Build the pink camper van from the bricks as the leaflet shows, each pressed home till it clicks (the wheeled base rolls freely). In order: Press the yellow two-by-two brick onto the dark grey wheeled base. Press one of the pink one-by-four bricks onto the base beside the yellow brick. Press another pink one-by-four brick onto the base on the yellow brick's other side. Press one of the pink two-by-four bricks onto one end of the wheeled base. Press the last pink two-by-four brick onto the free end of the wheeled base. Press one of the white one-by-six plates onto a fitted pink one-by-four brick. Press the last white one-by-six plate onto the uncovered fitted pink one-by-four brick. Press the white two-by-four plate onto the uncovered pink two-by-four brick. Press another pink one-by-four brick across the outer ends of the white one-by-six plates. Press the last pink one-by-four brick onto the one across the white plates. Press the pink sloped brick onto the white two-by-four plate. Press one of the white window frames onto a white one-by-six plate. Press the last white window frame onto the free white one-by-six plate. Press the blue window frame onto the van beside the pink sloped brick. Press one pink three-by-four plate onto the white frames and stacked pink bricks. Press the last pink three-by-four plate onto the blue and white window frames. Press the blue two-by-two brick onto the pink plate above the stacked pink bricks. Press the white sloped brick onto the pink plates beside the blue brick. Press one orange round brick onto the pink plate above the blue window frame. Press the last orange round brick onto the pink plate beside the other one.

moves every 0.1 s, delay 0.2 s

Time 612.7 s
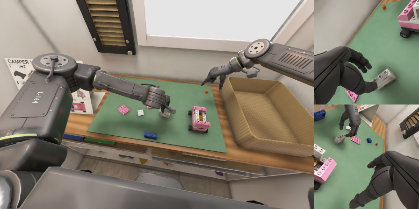C551 R568587353500600500405500532053t512495605i512584605m505536562r492533555l482533550e611536277 L510611336500600500458500409028t513481605i520441605m505440605r492466555l482467550e427546319 E508551

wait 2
Rt500499500i501501500m500500501
Rt500498499i503502499m499501511
Rt500497499i505504499m499514531 L499500499
Rt500496499i506505499m499534540
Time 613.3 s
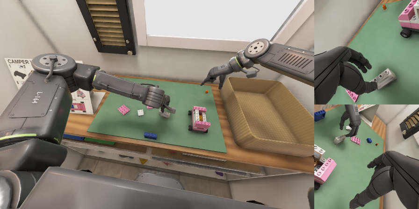C551 R568587353500600500405500532053t512494605i512584605m505536562r492533555l482533550e611536277 L510611336500600500458500409028t513481605i520441605m505440605r492466555l482467550e427546319 E508551

Rm501545530
Ri503504499m501537513
R499499498m501524502
hold
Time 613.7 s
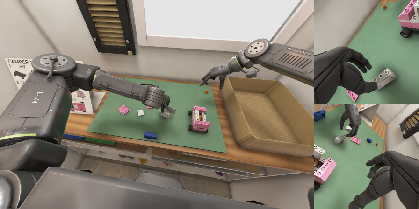C551 R568587353500600500405500532073t512490604i519587605m504565604r492533555l482533550e611536277 L510611336500600500458500409028t513481605i520441605m505440605r492466555l482467550e427546319 E508551

Ri500499500m500502499
Rt500506501i500494501m500492499 L500504498500501500500
Rt500511502i500489501m500489500 L502511497
Rt500514501i500487500m500488500 L502517497
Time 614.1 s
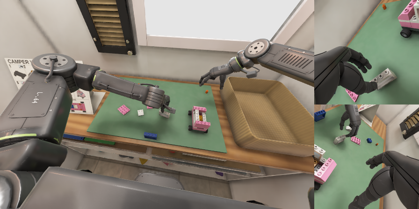C551 R568587353500600500405500532081t512490603i520588605m505588606r492533555l482533550e611536277 L510611336500600500458500409028t513481605i520441605m505440605r492466555l482467550e427546319 E508551

Rt500512500i500489500m500488500 L502519498500501500500t500498500m500501500
Rt500509500i500489500m500488500 L500517499t500495500i500504501m500505500
Rt500510500i500488500m500488500 L500513499t500494500m500505500
Rt500512500i500489500m500490500 L499508499t500495500i500505500m500505500
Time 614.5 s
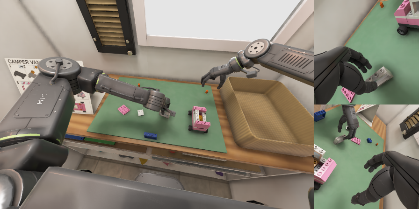C551 R568587353500600500405500532058t512504605i520574605m505574605r492533555l482533550e611536277 L511616335500600500457500410028t513481605i520441605m505440605r492466555l482467550e428549319 E508551

Ri500495500m500495500 L499504499t500495500i500507500m500506500
Rt500499500m500499500 Lt500495500i500507500m500505500
Rt501504499i500495499m500495499l500500499 Lt500495500i500506500m500506500
Rt500502500i500498500m500498500 Lt500496499i499503499m500502499
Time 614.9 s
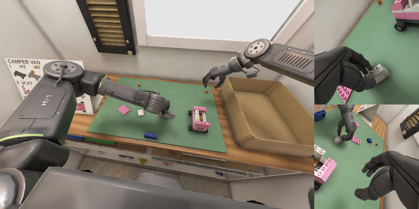C551 R568587353500600500405500532033t512516605i520562605m505561605r492533555l482533550e611536277 L511620335500600500456500410015t513474605i520446606m505447606r492466555l482467550e428551319 E508551

Rt501506499i500498499m500498499 Lt501488496i499505497m500505497r500500499l500500499
Rt501512498i500495499m500496499r499501498l500500498 Lt502482493i498508497m500507496r500500497l501500498
Rt500501500i500501500m500501500r499500500l500500501 Lt502481492i499509496m500508496
Rr500500501 L500494499t501481493i498510497m499509496l501499498
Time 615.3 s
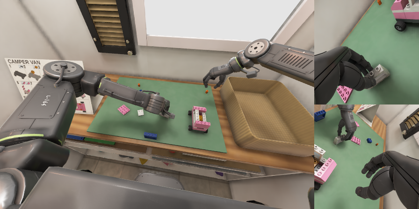C551 R568587353500600500405500532028t513518604i520559605m505559605r492533555l482533550e611536277 L511620335500600500456500410012t513474605i520449606m505449606r492466555l482467550e428551319 E508551

Ri500503501e499501501 L500485499r500500498l501500498e499489500
L500473499i498510497r500500498l500500498e497482499
Re499501502 L499462499r500500498l500500498e496475497
L503452498500503500500e497469497
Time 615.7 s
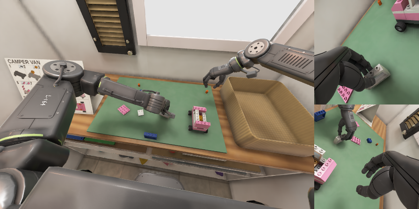C551 R568587353500600500405500532027t513520604i520560605m505559605r492534555l482533550e611536277 L511618335500600500456500410011t513472604i520449606m505449605r492466552l483467547e428550319 E508551

L509444497500507500500r500500498l500500498
L521448493500516500500
L534458490500525500500
L544470487500533500500r500499499l500499499
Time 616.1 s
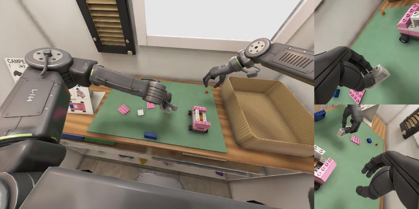C551 R568587353500600500405500532027t513520604i520560605m505559605r492534556l482533551e611536277 L512603335500600500454500411011t512472604i520449606m505449605r492467550l482467545e427540318 E508551

L549479486500537499500e528490504
L551486485500538499500e532495505
L551491486500538499500
L552495485500538499500r500499499l500499499
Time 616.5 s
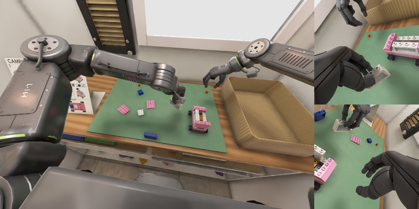C551 R568587353500600500405500532027t513520604i520560605m505559605r492534556l482533551e611536277 L525591331499600500427499432011t512472604i520449606m505449605r492466548l482466543e433534319 E508551

L552499486500538499500
L551503486500538499500
L550508486500538498500
L543516487500533498500r499499499
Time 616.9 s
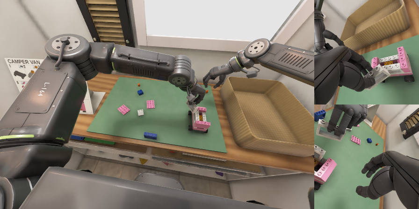C551 R568587353500600500405500532027t513520604i520560605m505559605r492534556l482533551e611536277 L543589327499600500404499471011t512472604i520449606m505449605r492465548l482465543e447535321 E508551

L533526490500525498500
L520530493500516499500
L509530496e515520498
R498499499e499503502 L502521498e506512499
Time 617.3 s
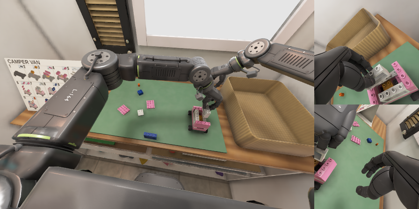C551 R568587353500600500405500532027t513520604i520560605m505559605r492534556l482533551e611536277 L558594323500600500401500510011t512472604i520449606m505449605r491464547l482465542e461545321 E508551

Re499500501 L499512498
hold
hold
hold
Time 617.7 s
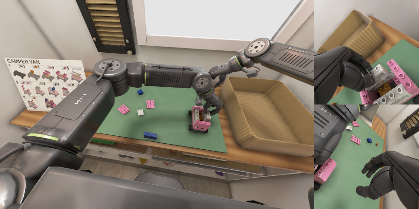C551 R568587353500600500405500532027t513520604i520560605m505559605r492534556l482533551e611536277 L561602322500600500401500517011t512472604i520449606m505449605r491464547l482465542e465550320 E508551

hold
L499500496
L499501492
L499502492499500500500
L499502494
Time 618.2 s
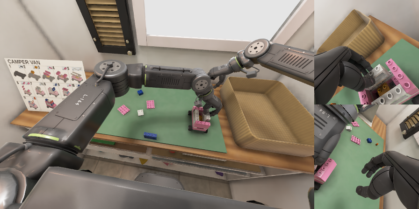C551 R568587353500600500405500532027t513520604i520560605m505559605r492534556l482533551e611536277 L561603321500600500401500517011t512472604i520449606m505449605r491464547l482465542e465551320 E508551

L499503496
L499503497
L498504498
L499503499
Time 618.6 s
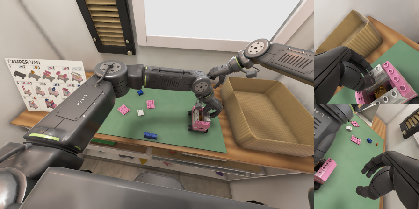C551 R568587353500600500405500532027t513520604i520560605m505559605r492534556l482533551e611536277 L561604320500600499401500517011t512472604i520449606m505449605r491464547l482465542e465551320 E508551

L499502499
L499501499
hold
hold
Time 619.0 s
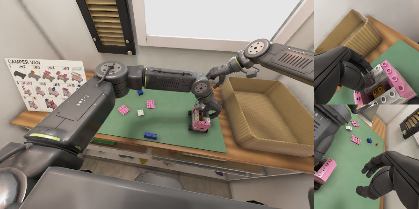C551 R568587353500600500405500532027t513520604i520560605m505559605r492534556l482533551e611536277 L561605319500600499401500517010t512472604i520449606m505449605r491464547l482465542e465552320 E508551

hold
Lt501491497i499505498m500505498
L499499499t499500500i500501500m500501500
L499498499t500501500i500499500m500499500
Lt500501500i500498500m500498500
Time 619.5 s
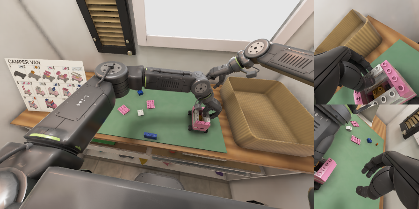C551 R568587353500600500405500532027t513520604i520560605m505559605r492534556l482533551e611536277 L561605319500600499401500517011t512472604i520449606m505449605r491464547l482465542e465552320 E508551

Lt500501500i500497500m500497500
L499498499t500502500i500497500m500497500
L499495499t500505500i500495500m500496500r500501503l500501503
L499491499t500504500
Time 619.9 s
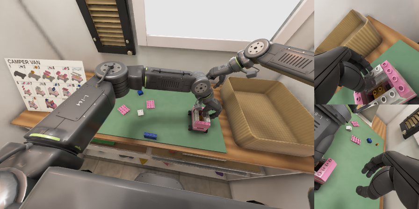C551 R568587353500600500405500532027t513520604i520560605m505559605r492534556l482533551e611536277 L561605319500600499401500517015t512475605i520447606m505447605r491464547l482465542e465552320 E508551

L498489499r500501506l501502505
L497488499501500501500m500499500r500501503l500501502
L491490501502500509500t501500500
L485493502502500516500r500500502l500500501
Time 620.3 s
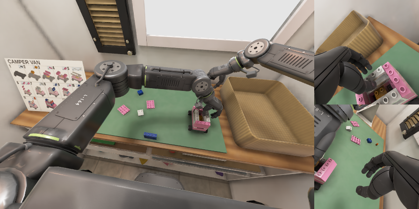C551 R568587353500600500405500532027t513520604i520560605m505559605r492534556l482533551e611536277 L561602319500600499401500517024t512479605i520442606m505443605r491465550l482466546e465551320 E508551

L487496502502500514500
L492497500501500508500
Lr500500502l501500501
L498499499l501500501
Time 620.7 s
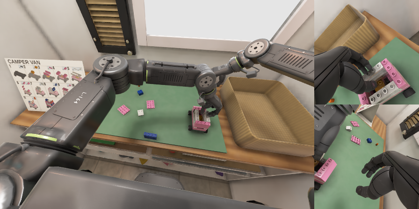C551 R568587353500600500405500532027t513520604i520560605m505559605r492534556l482533551e611536277 L557600320487599501402487517024t513479605i520442606m505443605r491466553l481467548e467547320 E508551

Ll500500501
Ll500500501
Ll500500501
L499500500
L499504500
L498510500
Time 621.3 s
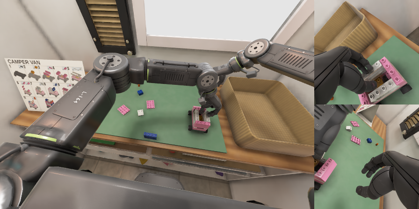C551 R568587353500600500405500532027t513520604i520560605m505559605r492534556l482533551e611536277 L557600320485599501403485517024t513479605i520442606m505443605r491466555l482467549e467546320 E508551

L498514499
L498515499500501501500e502505499
L498514499m501498501e503506500
Li501494501m501496501e502506499
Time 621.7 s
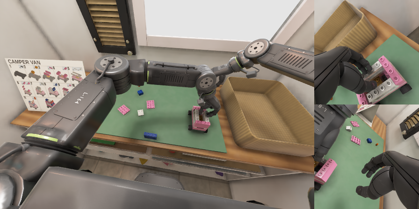C551 R568587353500600500405500532027t513520604i520560605m505559605r492534556l482533551e611536277 L557602321485599501402485517021t513479605i519446604m505445604r491466555l482467550e467547320 E508551

L497510501
L497504501i502491503m501493503
L497500501i502490503m501492503
L497498500i502489504
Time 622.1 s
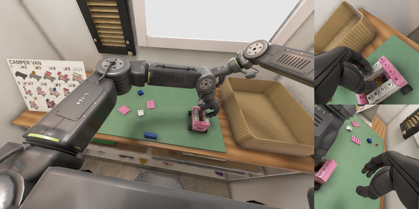C551 R568588353500600500405500532027t513520604i520560605m505559605r492534556l482533551e611537278 L557603321486599501403486518019t513479605i519448603m505447603r491466555l482467550e468548320 E508551

L498495499m500493503
L499491498i501491502m500495502
L499491498
Li499502499m500502499
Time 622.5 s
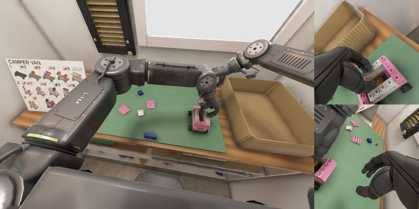C551 R568588353500600500405500532027t513520604i520560605m505559605r492534556l482533551e611536277 L557602321484599501403484518027t513479605i521439607m506439606r491466555l482467550e468547320 E508551

L498496499i499506499m499504499
Li499506499
hold
hold
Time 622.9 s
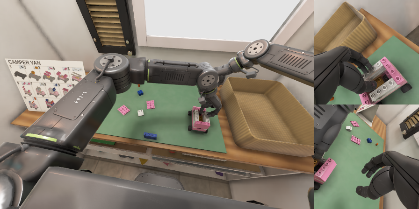C551 R568588353500600500405500532027t513520604i520560605m505559605r492534556l482533551e611536277 L556600320484599501403484518026t513479605i520440606m505441606r491466555l482467550e467546320 E508551

L490495501500497499500
L478491504500494499500e477490504
L462493508499490498500
R497499498 L449498511498487498500
R490501493500495499500 L440504513498484498500
